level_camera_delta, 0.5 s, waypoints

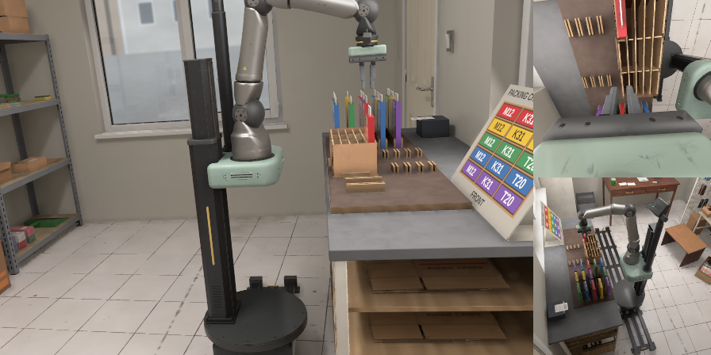R 313 123 1525, 0 100 0, -99 0 10, 16. Base. Camera 1251, -2 25 97, 100 7 0

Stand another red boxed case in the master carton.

R533520687500500500500 B500500500
